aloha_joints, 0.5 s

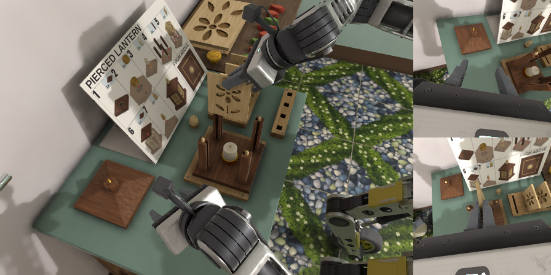R joints 95 12 -75 88 -126 95 72, 563 -8 298, 67 -3 -75, -5 -100 0, 5. L joints 49 38 -19 91 -121 81 -9, 602 258 209, 62 -37 -70, -51 -86 0, 58. Torso joints 366. Base. Camera 451 463 746, 20 -56 -80, -95 -31 -2
[0.850, 0.663, -0.335, 1.590, -2.109, 1.409, -0.159, 0.53, 1.666, 0.211, -1.316, 1.530, -2.205, 1.663, 1.257, 0.05, 0.366, 0.000, 0.000, 0.000]

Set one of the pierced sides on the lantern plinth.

[0.849, 0.663, -0.335, 1.590, -2.109, 1.409, -0.160, 0.53, 1.669, 0.007, -1.352, 1.397, -2.240, 1.668, 1.334, 0.00, 0.366, 0.000, 0.000, 0.000]
